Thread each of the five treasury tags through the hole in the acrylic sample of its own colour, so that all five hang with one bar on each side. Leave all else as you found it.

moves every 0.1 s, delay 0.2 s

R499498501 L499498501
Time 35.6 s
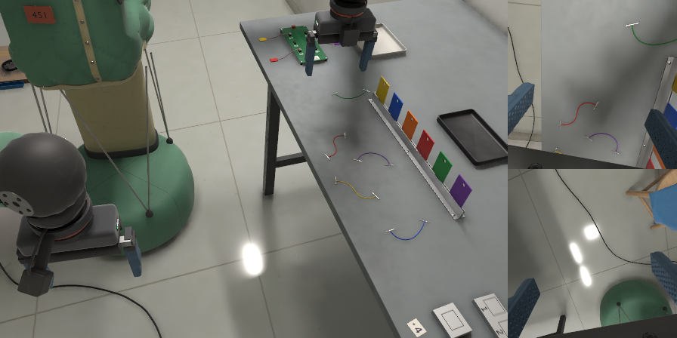C548 R441642323500600500401500484110e326611371 L542640446500600500599500517110e566631561

hold
R499495501e508499500 L499499501e501495498
R499492501e507496500 Le501493500
R499488501e507492500 Le500490501
R499486501e507490500 Le500488501
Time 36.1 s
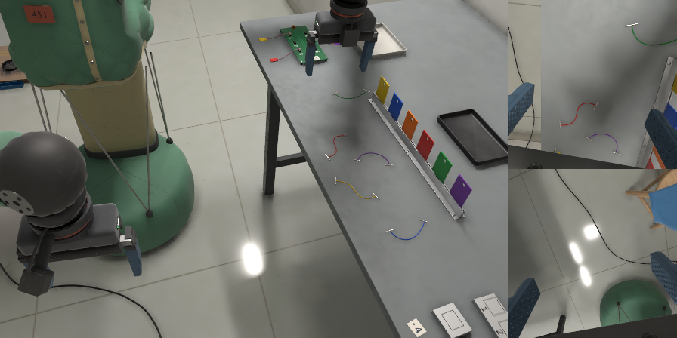C548 R441641323500600500401500484110e326610371 L542641446500600500599500517110e566631561

R499483501e507487500 Le499485502
R498482501e507486500 Le500484503
R499479501e508483501 Le499482503
R499479501e508483500 Le499482503
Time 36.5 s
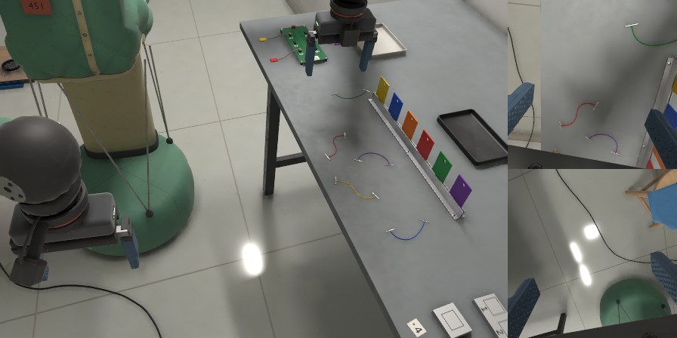C548 R441635323500600500401500484110e326605371 L542641446500600500599500517110e565627563

R499476501e508479500 Le499478503
R498477501e507480500 Le499477503
R499476501e508480500 Le500477502
R499477501e508481501 Le500479501
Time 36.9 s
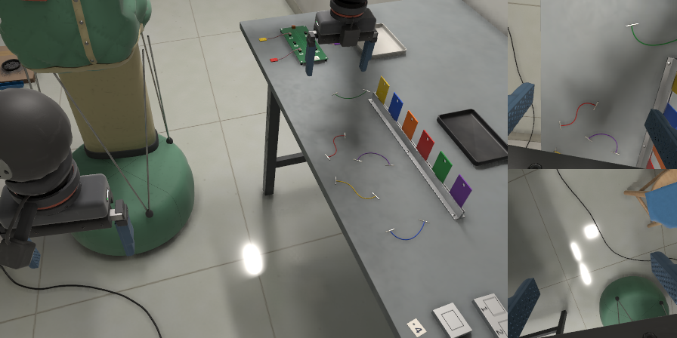C548 R441627323500600500401500484110e326596371 L542641446500600500599500516110e564620566

R499479501e508483501 Le500482500
R499481501e508485500 Le500482500
R499483501e508486500 Le500481499
R499485501e508488500 Le501483498
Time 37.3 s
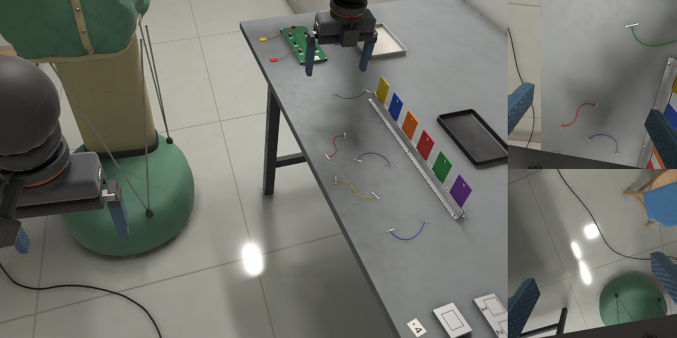C548 R441618323500600500401500484110e326587371 L542641446500600501599500517110e563612568

R498488501e508492501 Le501487497
R499490501e508495501 L499497500e502491496
Le502493497
hold
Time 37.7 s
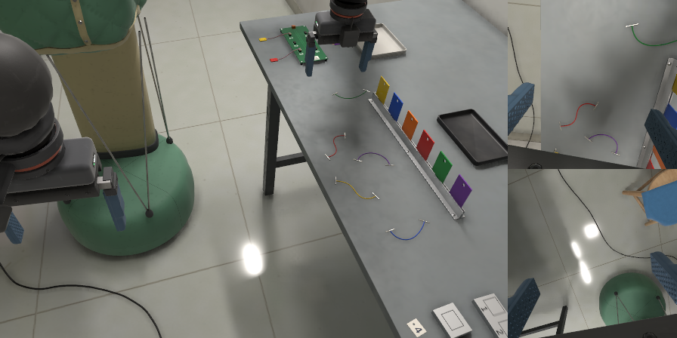C548 R441612323500600500401500484110e326581371 L542641446500600500599500517110e563605569

R498498501
hold
hold
hold
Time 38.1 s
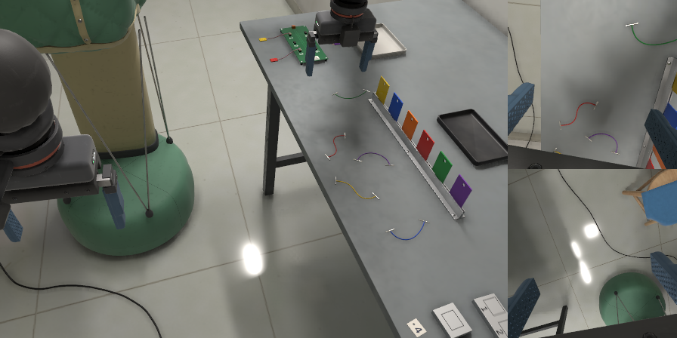C548 R441612323500600500401500484110e326581371 L542641446500600500599500517110e563605569

L500502497500502500460e503500492
L503507491500503500460e504504486
L507515481500505500460e506507478
L511523473500507500460e508503472
L512531469499508499460e508499469
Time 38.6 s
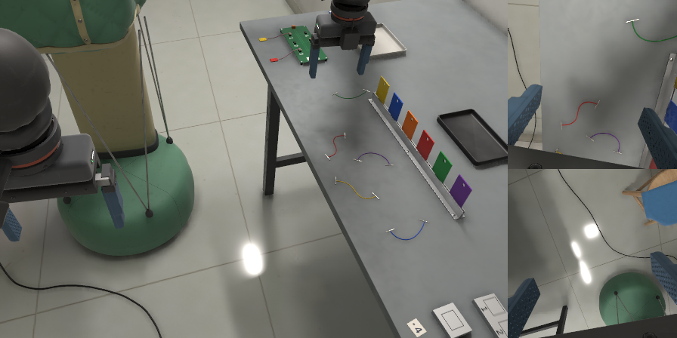C548 R441612323500600500401500484110e326580371 L543643443500600500599500514074e564607565

L512536469499508499467e509488468
L510537474499508500500e508485472
L507538481500508500500e507485475
L504528489499506499500
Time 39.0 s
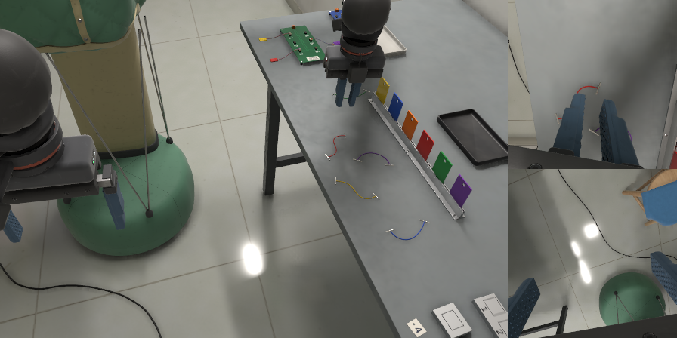C548 R441612323500600500401500484110e326580371 L548655432500600500600500504013e566607557

L501518496499503499500
L500508500
L499501501
R499498501
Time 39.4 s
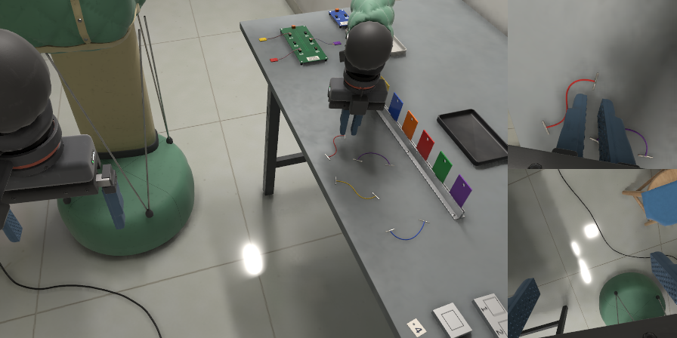C548 R441612323500600500401500484110e325580371 L550668426500600500600500495013e568604552

hold
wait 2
L498497502
L498496502
hold
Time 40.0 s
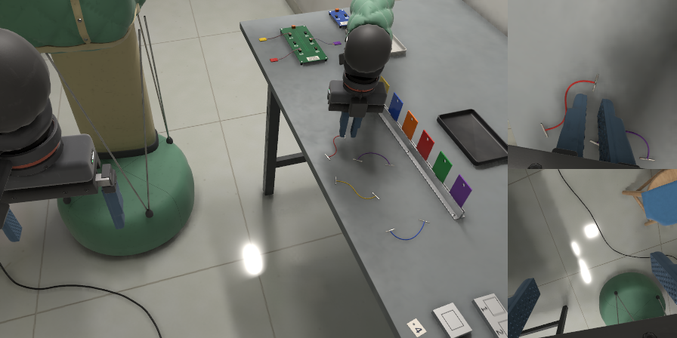C548 R441612323500600500401500484110e325580371 L550668426500600500600500495013e568604552

hold
hold
L498504501500502500500
L498510501500504500500
L499512501500504500500
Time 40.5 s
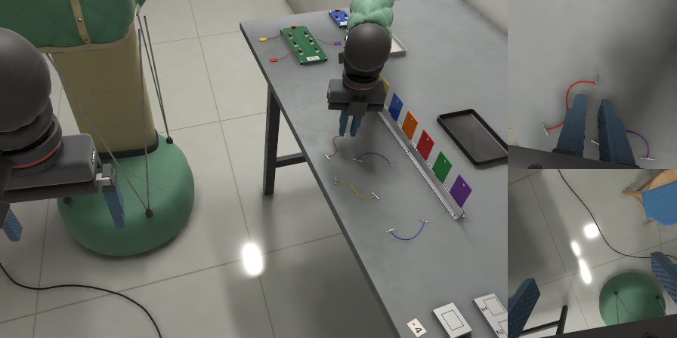C548 R441612323500600500401500484110e326580371 L550668426500600500600500495013e567604552

L499510501
L499505501
hold
hold
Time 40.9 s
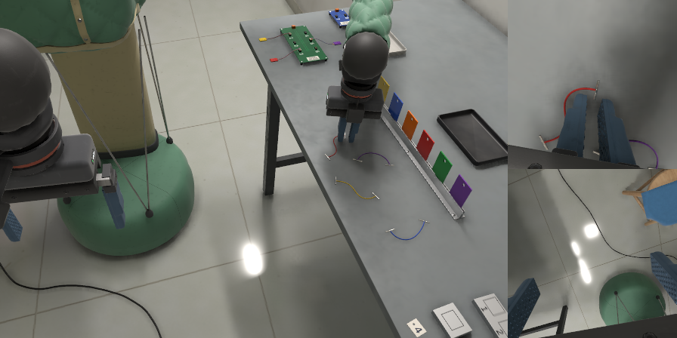C548 R441612323500600500401500484110e326580371 L550673426500600500600500491013e568604551

hold
L499499501
L499501501
L499498501
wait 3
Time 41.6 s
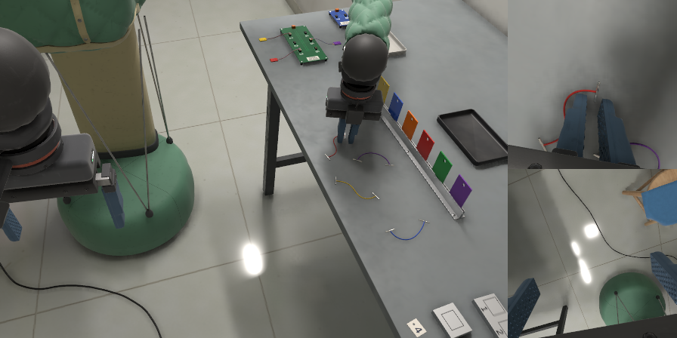C548 R441612323500600500401500484110e326580371 L550674426500600500600500491013e568604551

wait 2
L499498500
hold
L499498500
hold
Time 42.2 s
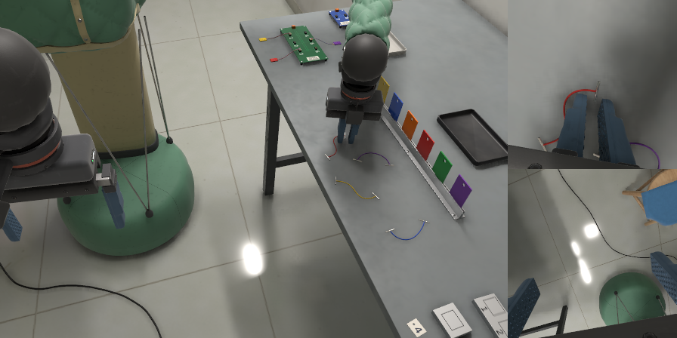C548 R441612323500600500401500484110e325580371 L550674426500600500600500491013e568604551

L499499501499501500487
hold
L499499501500500500500
hold
hold
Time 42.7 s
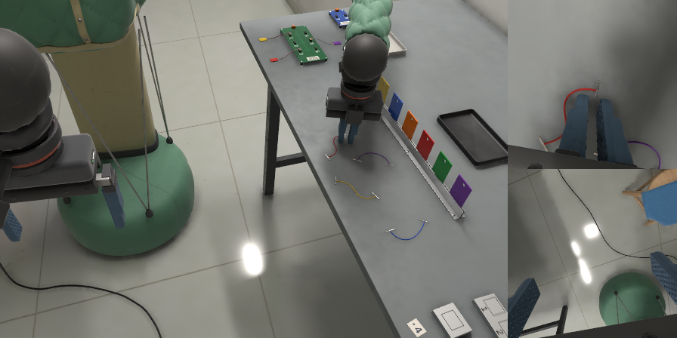C548 R441612323500600500401500484110e325580371 L550674426500600499599500490002e568604551

hold
L500493500500502500500
L502487500500506500500
L504475498500515500500
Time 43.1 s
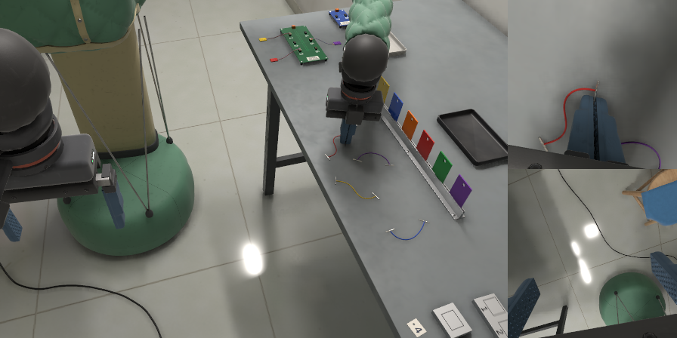C548 R441612323500600500401500484110e326580371 L550673426500600500600500490001e568603551

L507466496500524500500
L512458492500530500500
L518457489500533500500
L525462485500535499500
